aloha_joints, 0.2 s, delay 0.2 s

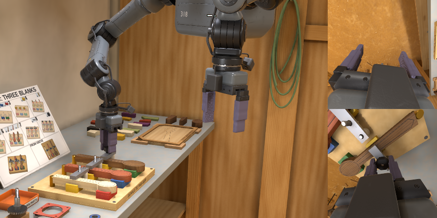R joints 28 54 -72 112 -66 -43 124, 269 -244 954, 0 0 -100, 15 -99 0, 33. L joints -35 111 16 133 -63 -1 142, 317 378 1194, 0 0 -100, 0 -100 0, 94. Torso joints 757. Base. Camera 1069 1159 1456, -58 -78 -22, -81 59 4
[-0.609, 1.937, 0.279, 2.318, -1.106, -0.015, 2.476, 1.00, 0.486, 0.937, -1.259, 1.958, -1.144, -0.758, 2.169, 0.35, 0.757, 0.000, 0.000, 0.000]

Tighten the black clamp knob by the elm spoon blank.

[-0.609, 1.937, 0.278, 2.318, -1.106, -0.016, 2.476, 1.00, 0.437, 0.930, -1.198, 1.956, -1.164, -0.775, 2.537, 0.51, 0.757, 0.000, 0.000, 0.000]
